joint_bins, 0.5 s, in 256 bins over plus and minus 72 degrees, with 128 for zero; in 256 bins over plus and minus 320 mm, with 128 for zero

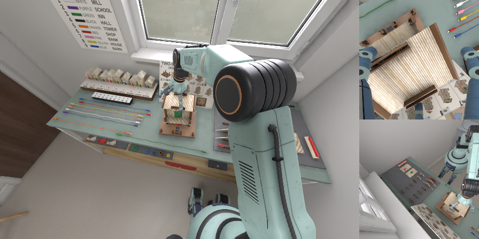R joints -31 38 70 5 60 -7, 505 350 957, -2 17 -98, 82 56 9, 142, tips 0 -87 144, 75 43 144, -75 43 143. Torso joints 244. Base. Camera 43 224 1478, 53 11 -84, 21 -98 0

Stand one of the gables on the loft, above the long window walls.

130 120 130 128 134 124 249 128 134 129 123 126 129 131 126 129 128 128 128 128
